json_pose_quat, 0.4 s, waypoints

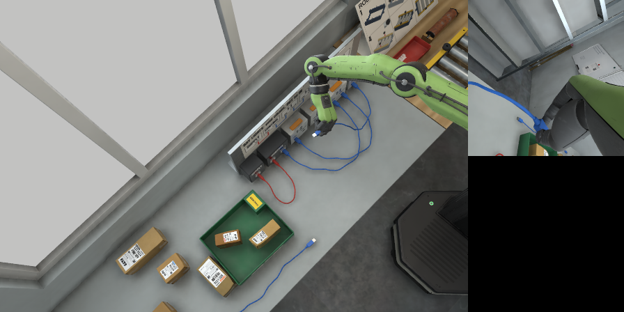R 298 -648 305, 48 6 -87, 25 95 21, 2, tips 15 36 124, 16 60 126, 6 45 63, -10 43 55. Base. Camera 745 -315 1621, -13 -34 -93, -72 68 -15
{"arm": {"position": [0.298, -0.648, 0.305], "rotation": [0.240, 0.148, 0.957, 0.071], "gripper": 0.002, "thumb": [0.015, 0.036, 0.124], "index": [0.016, 0.060, 0.126], "middle": [0.006, 0.045, 0.063], "ring": [-0.010, 0.043, 0.055]}, "base": [0.000, 0.000, 0.000]}

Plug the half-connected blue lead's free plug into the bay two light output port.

{"arm": {"position": [0.249, -0.628, 0.167], "rotation": [0.202, 0.265, 0.942, 0.034], "gripper": 0.000, "thumb": [0.018, 0.054, 0.118], "index": [0.019, 0.042, 0.119]}}
